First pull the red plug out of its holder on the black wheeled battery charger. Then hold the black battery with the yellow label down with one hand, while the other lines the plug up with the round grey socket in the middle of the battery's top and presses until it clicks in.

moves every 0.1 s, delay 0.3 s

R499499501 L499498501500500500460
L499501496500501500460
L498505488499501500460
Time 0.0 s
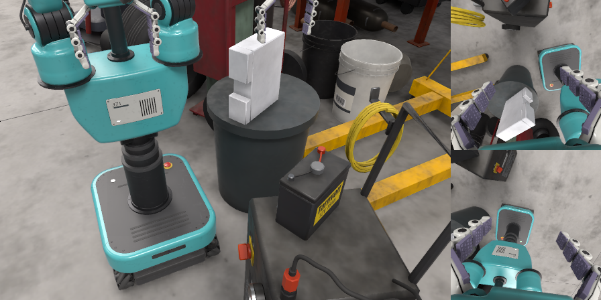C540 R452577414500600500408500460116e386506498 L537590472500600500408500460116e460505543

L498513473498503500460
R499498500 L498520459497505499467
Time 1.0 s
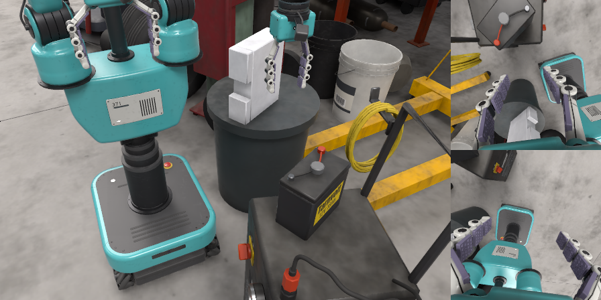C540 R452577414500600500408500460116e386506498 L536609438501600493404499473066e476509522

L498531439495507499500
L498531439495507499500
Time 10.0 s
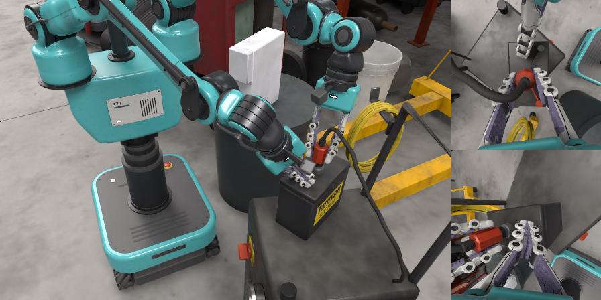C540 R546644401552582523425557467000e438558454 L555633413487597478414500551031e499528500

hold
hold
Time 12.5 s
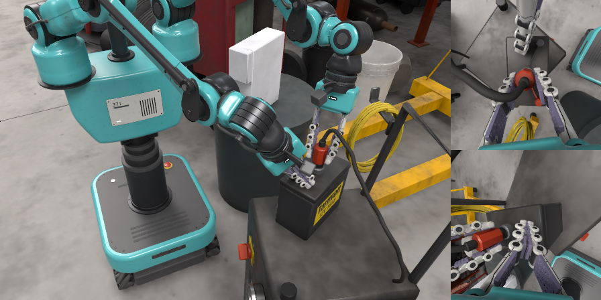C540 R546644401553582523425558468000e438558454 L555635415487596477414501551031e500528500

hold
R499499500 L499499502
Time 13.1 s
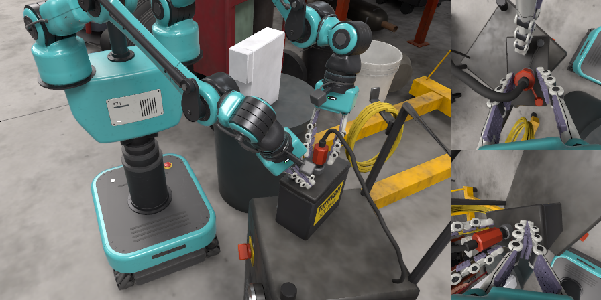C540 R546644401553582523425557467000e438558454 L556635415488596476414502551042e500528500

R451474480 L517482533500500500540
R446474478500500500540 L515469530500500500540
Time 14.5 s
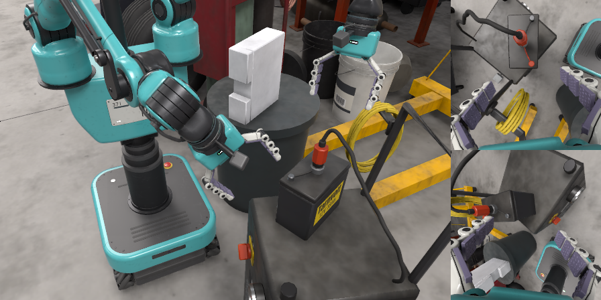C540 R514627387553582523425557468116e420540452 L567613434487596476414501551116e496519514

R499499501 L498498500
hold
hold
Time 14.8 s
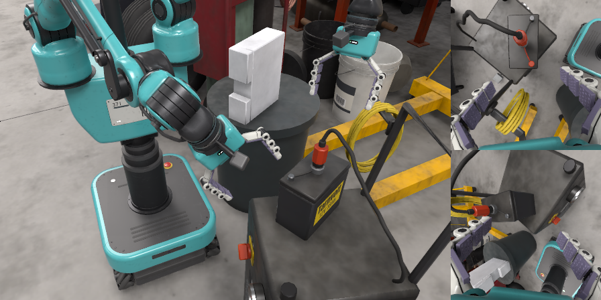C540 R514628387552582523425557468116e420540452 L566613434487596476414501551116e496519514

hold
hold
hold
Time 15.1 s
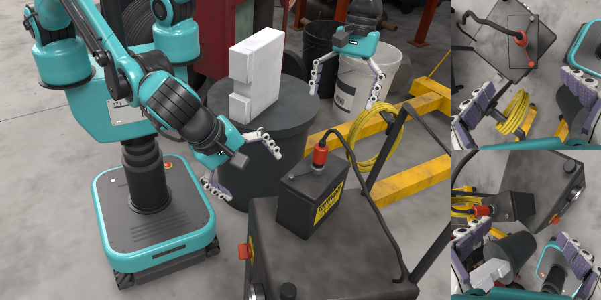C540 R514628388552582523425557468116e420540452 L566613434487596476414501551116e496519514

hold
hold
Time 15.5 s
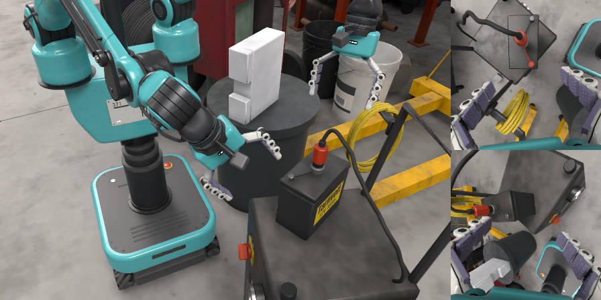C540 R515628388552582523425557468116e420540452 L566613434487596476414501551116e496519514

hold
hold
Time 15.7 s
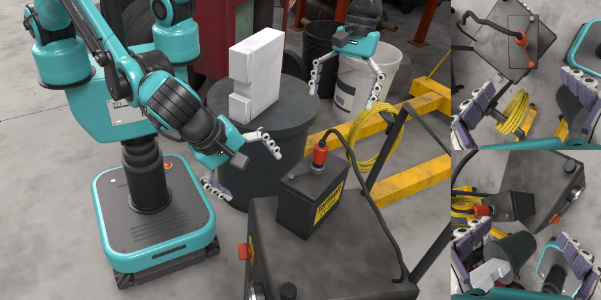C540 R515628388552582523425557468116e421540452 L566613434487596476414501551116e496519514

done
